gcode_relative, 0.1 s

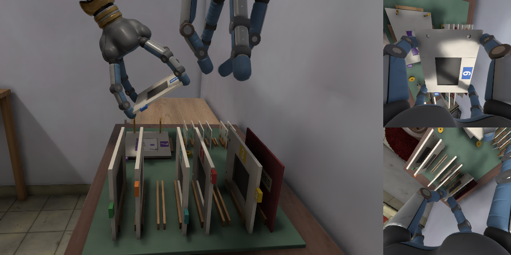R 715 -168 1162, -8 0 -100, 100 1 -8, 8, tips 0 -14 178, 145 0 159, 0 14 179, -138 0 165. L 616 64 1068, 55 0 -84, 59 71 39, 185, tips 0 106 179, 98 1 180, 1 -98 180, -100 3 180. Base. Camera 613 -627 1217, 13 93 -34, 99 -12 5

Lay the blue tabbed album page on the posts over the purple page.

T1 G91 G1 X-6.3 Y-8.7 Z-13.0 A0.0 B-1.4 C0.0 S7.9
T1 M100 (ring) -1.2 0.0 -0.6
T2 G91 G1 X-5.7 Y7.2 Z-14.3 A0.0 B5.8 C0.0 S169.2
T2 M100 (index) 1.1 0.5 0.0
